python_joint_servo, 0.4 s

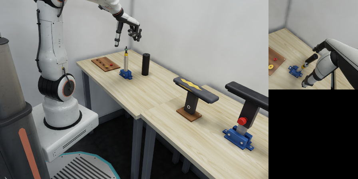R joints -10 0 106 -36 46 27, 644 65 990, 4 -1 -100, 97 -25 4, 136, tips 21 -15 175, 33 143 179, 9 148 178, -14 57 94, -30 56 84. Torso joints 381. Base. Camera -379 -671 1424, 71 46 -53, 57 -82 4
arm.servo_j([-0.179, 0.005, 1.855, -0.634, 0.798, 0.473])
arm.gripper.move(0.136)
arm.move_thumb(0.021, -0.015, 0.175)
arm.move_index(0.033, 0.143, 0.179)
arm.move_middle(0.009, 0.148, 0.178)
arm.move_ring(-0.014, 0.057, 0.094)
arm.move_little(-0.030, 0.056, 0.084)
torso.move(0.381)
base.move(0.000, 0.000, 0.000)

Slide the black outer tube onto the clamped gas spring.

arm.servo_j([-0.174, 0.008, 1.845, -0.629, 0.804, 0.461])
arm.gripper.move(0.127)
arm.move_thumb(0.021, -0.003, 0.177)
arm.move_index(0.033, 0.140, 0.178)
arm.move_middle(0.009, 0.142, 0.178)
arm.move_little(-0.030, 0.056, 0.085)
